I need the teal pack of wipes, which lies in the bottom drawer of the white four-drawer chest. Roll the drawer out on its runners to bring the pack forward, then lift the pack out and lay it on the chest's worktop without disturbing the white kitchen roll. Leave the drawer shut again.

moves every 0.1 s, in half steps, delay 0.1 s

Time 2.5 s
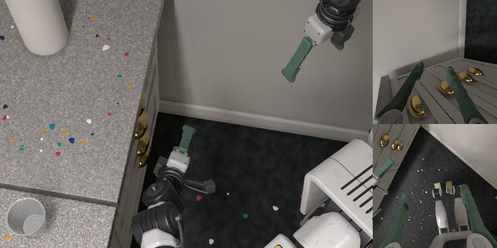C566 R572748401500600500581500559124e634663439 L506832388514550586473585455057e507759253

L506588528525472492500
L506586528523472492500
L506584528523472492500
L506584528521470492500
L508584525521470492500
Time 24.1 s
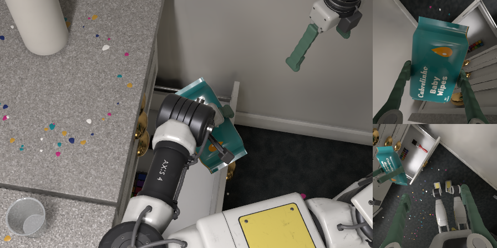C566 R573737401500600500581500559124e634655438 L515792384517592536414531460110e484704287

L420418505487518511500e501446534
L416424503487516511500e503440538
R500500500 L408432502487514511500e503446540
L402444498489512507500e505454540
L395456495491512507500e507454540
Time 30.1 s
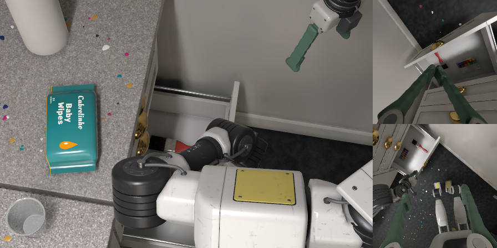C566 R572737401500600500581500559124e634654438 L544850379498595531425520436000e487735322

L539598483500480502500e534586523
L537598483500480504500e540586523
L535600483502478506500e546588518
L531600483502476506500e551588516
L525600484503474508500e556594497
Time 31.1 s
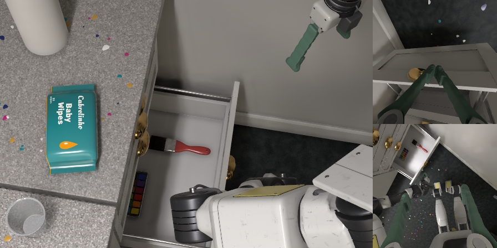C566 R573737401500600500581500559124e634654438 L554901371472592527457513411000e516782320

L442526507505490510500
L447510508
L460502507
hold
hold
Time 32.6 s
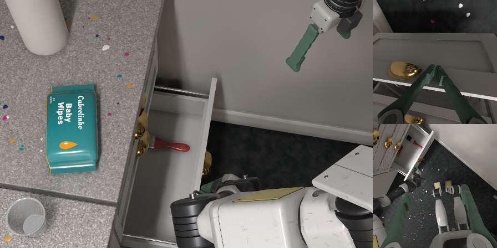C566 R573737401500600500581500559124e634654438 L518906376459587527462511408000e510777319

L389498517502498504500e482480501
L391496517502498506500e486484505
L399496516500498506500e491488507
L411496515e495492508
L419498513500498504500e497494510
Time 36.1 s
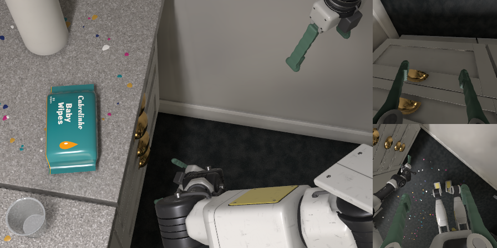C566 R573737401500600500581500559124e634654438 L494900380453584528464511407124e504770318

done
